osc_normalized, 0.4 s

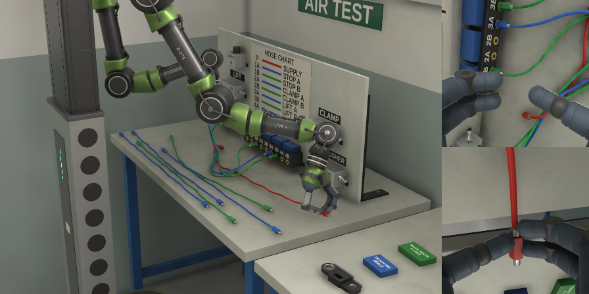R 433 -608 898, 15 -20 -97, 99 5 14, 3, tips 0 -10 126, 12 10 130, -12 12 131. L 447 -19 1022, 51 -15 -85, -86 -8 -51, 24, tips 0 21 129, 12 -20 130, -12 -20 131. Base. Camera -658 -2025 1776, 44 83 -35, 88 -47 -1

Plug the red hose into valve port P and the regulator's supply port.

[-0.002, -0.072, 0.027, -0.024, -0.001, -0.014, 1.00, 0.000, 0.000, 0.000, 0.000, 0.000, 0.000, 0.000, 0.000, 0.000, 0.000, 0.000, 0.000, 0.000, 0.000, 0.000, 0.63, 0.000, 0.000, 0.000, 0.000, 0.000, 0.000, 0.000, 0.000, 0.000, 0.000, 0.000, 0.000]
